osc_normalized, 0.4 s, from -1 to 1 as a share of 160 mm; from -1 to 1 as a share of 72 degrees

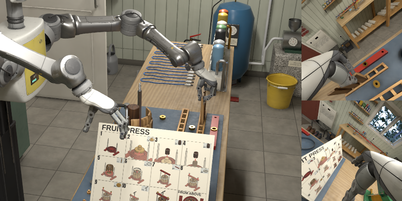R 537 -425 362, 0 0 -100, 100 0 0, 104, tips 9 -10 133, 25 112 135, 7 113 135, -11 113 131. L 805 285 162, -17 0 -99, -99 2 17, 3, tips 16 -37 136, 22 -57 131, 3 -56 129, -11 -44 71. Base. Camera 898 -1660 1110, -15 88 -45, 98 18 2

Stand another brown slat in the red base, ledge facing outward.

[-0.005, 0.000, 0.002, 0.000, 0.000, 0.000, -1.00, 0.000, 0.000, 0.000, 0.000, 0.000, 0.000, 0.000, 0.000, 0.000, 0.000, 0.000, 0.000, -0.396, -0.095, 0.325, 0.002, 0.005, -0.389, 1.00, 0.000, 0.000, 0.000, 0.000, 0.000, 0.000, 0.000, 0.000, 0.000, 0.000, 0.000, 0.000, 0.000, 0.000, 0.000]
